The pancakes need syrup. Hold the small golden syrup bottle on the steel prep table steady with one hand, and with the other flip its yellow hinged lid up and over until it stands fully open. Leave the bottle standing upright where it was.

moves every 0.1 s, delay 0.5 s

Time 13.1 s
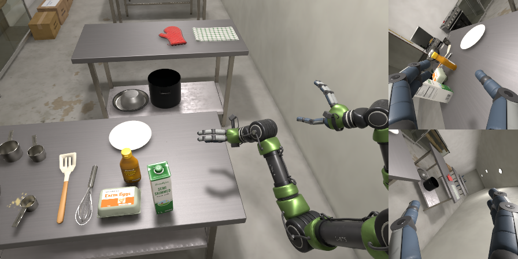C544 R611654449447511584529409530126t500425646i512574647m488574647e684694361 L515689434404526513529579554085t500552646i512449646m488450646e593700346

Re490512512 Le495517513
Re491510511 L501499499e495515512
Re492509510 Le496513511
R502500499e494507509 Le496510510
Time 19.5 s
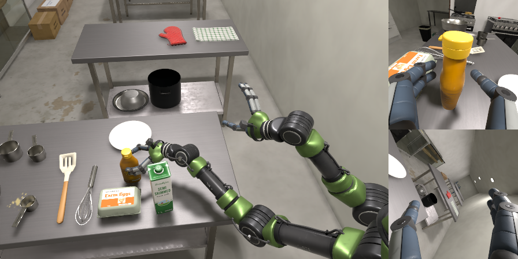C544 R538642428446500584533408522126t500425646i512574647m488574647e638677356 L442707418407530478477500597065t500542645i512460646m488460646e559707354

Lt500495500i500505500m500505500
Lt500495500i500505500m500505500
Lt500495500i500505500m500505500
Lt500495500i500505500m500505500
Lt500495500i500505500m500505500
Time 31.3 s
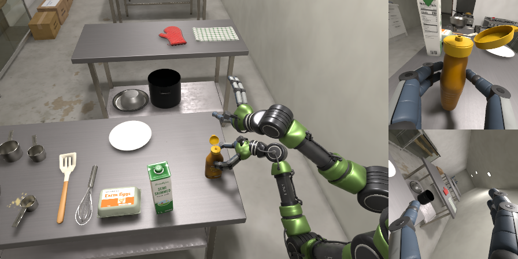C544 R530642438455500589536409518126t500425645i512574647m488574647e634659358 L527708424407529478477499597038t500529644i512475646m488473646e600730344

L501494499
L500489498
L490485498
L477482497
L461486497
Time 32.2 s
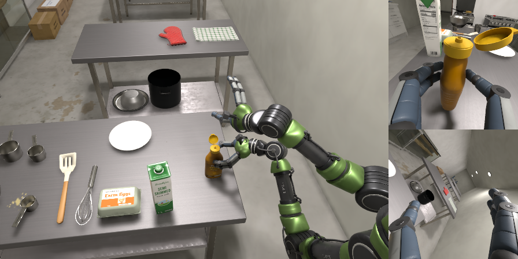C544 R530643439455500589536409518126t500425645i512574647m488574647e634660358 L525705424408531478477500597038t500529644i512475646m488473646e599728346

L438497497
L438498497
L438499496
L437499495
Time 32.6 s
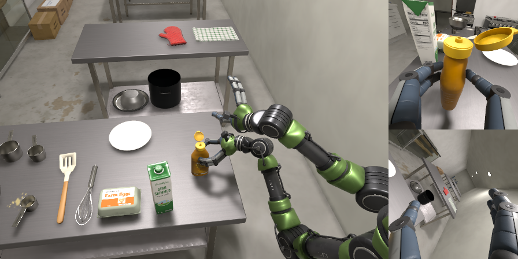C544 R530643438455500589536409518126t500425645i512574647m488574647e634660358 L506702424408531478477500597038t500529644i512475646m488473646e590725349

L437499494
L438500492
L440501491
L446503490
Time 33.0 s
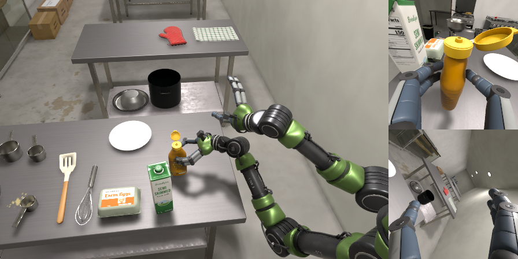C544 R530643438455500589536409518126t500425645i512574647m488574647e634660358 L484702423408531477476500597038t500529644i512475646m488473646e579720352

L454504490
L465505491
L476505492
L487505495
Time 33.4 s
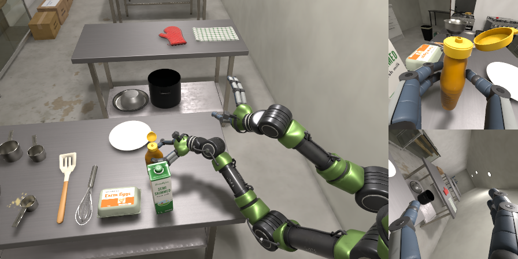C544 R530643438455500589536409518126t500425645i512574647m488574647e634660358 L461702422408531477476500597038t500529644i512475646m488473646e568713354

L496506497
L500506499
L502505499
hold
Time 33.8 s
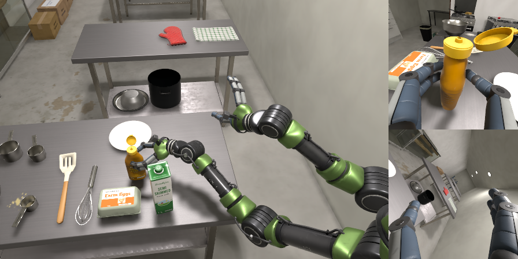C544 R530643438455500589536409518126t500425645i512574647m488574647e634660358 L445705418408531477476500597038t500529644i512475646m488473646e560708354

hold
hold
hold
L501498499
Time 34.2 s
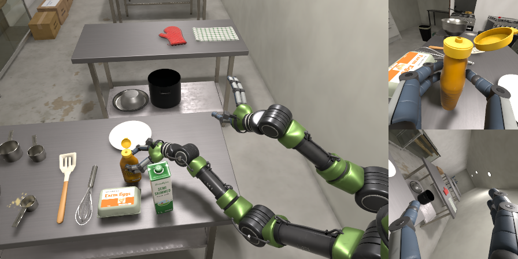C544 R530643438455500589536409518126t500425645i512574647m488574647e634660358 L442707418408531478477500597038t500529644i512475646m488473646e559708354

hold
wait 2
L501499499t500481494i500514496m500515496
Lt500497500i500502500m500503500
Lt500501500i500499500m500499500
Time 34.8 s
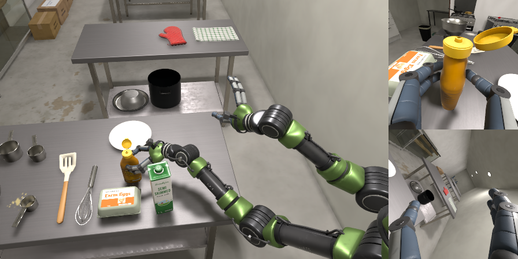C544 R530643438455500589536409518126t500425645i512574647m488574647e634660358 L442707418407531478477500597038t500529644i512475646m488473646e559708354

Lt500503500i500498500m500498500
Lt500503500i500497500m500497500
Lt500506500i500492500m500493500
Lt500507501i500489500m500492500
Lt500505501i500492500
Lm500497500
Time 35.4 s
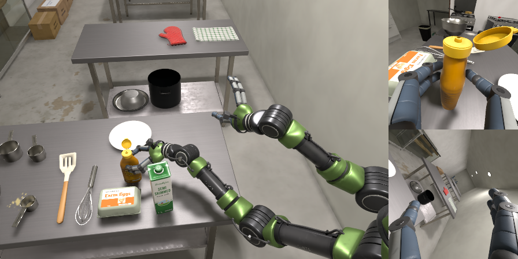C544 R530643438455500589536409518126t500425645i512574647m488574647e634660358 L442707418408531478477500597042t500531645i512473647m488470647e559708354

Lt500501500
L506497500t500506500i500494500m500494500
L517495503t500508500i500492500m500492500
L530491507
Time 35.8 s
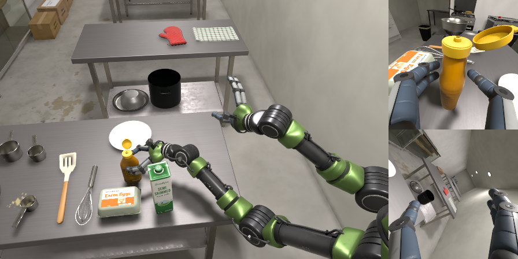C544 R530643438455500589536409518126t500425645i512574647m488574647e634660358 L442707418408531478477500597057t500538645i512464647m488463647e559708354

L541487510
L546484511
L547483512
L545484512
L540485512
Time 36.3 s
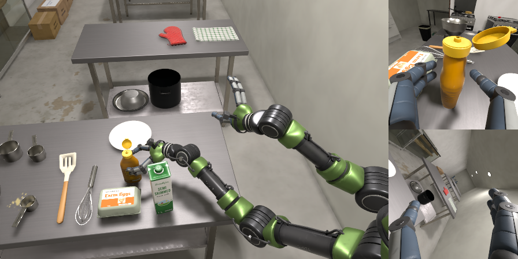C544 R530643438455500589536409518126t500425645i512574647m488574647e634660358 L445707418408531478477500597069t500544646i512458647m488457647e562710354

L532489509
L519493505
hold
hold
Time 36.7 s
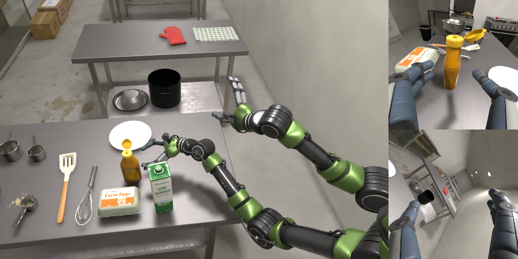C544 R530643438455500589536409518126t500425645i512574647m488574647e634660358 L461702423407531478477500597073t500546646i512455647m488455647e570714355

L501498499
hold
hold
hold
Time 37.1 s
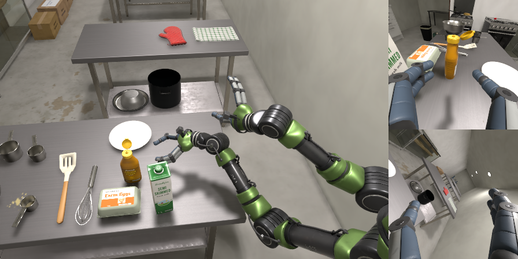C544 R530643438455500589536409518126t500425645i512574647m488574647e634660358 L471699426407531478477500597074t500546646i512455647m488455647e573715356

hold
hold
hold
hold
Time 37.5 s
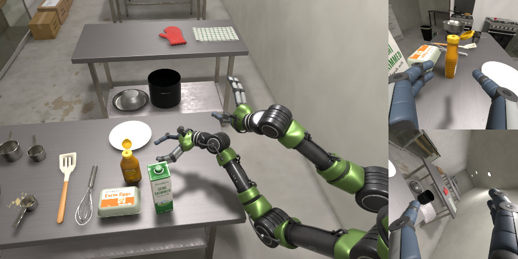C544 R530643438455500589536409518126t500425645i512574647m488574647e634660358 L471698426408531478477500597074t500546646i512455647m488455647e573715356

hold
hold
hold
hold
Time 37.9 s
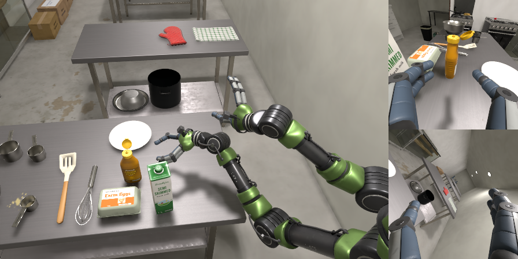C544 R530643438455500589536409518126t500425645i512574647m488574647e634660358 L471698426408531478477500597074t500546646i512455647m488455647e573715356

done
